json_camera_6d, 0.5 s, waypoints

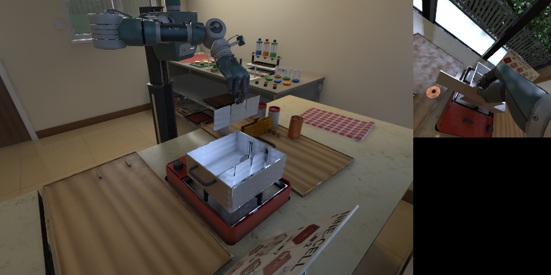R 104 -126 714, 6 88 47, 56 36 -75, 0, tips 14 43 124, 24 53 125, 6 54 125, -10 42 56, -22 42 51. Base. Camera 1277, -2 -86 -50
{"arm": {"position": [0.104, -0.126, 0.714], "rotation": [0.828, -0.302, 0.472, 0.558, 0.358, -0.749], "gripper": 0.000, "thumb": [0.014, 0.043, 0.124], "index": [0.024, 0.053, 0.125], "middle": [0.006, 0.054, 0.125], "ring": [-0.010, 0.042, 0.056], "little": [-0.022, 0.042, 0.051]}, "base": [0.000, 0.000, 0.000]}

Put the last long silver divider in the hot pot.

{"arm": {"position": [0.059, -0.048, 0.608], "rotation": [0.827, -0.306, 0.472, 0.556, 0.318, -0.768], "gripper": 0.001, "thumb": [0.024, 0.092, 0.087], "index": [0.016, 0.026, 0.109], "middle": [0.004, 0.029, 0.108], "ring": [-0.010, 0.042, 0.056], "little": [-0.021, 0.042, 0.051]}, "base": [0.000, 0.000, 0.000]}
